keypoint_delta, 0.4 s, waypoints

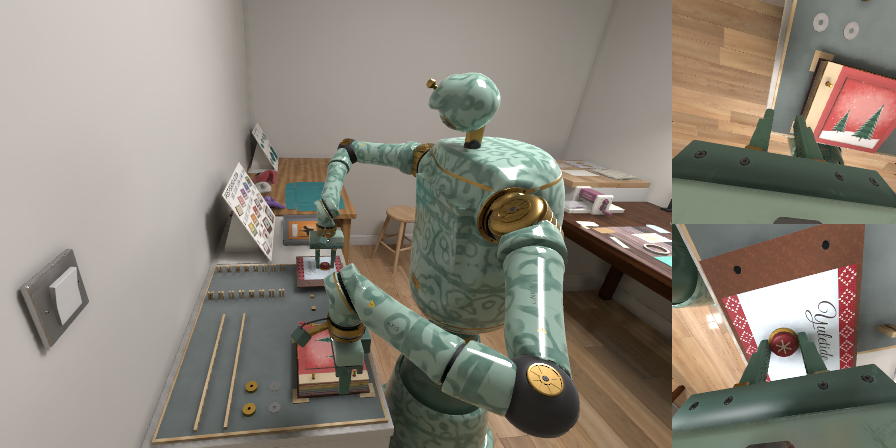R -7 618 999, 0 100 0, -99 0 -12, 39. L 40 550 469, 1 100 -1, -13 1 99, 29. Base. Camera 1462, 2 42 91, 100 -5 0

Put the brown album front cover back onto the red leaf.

R506453452488500496508500500 L500500500 B500500500
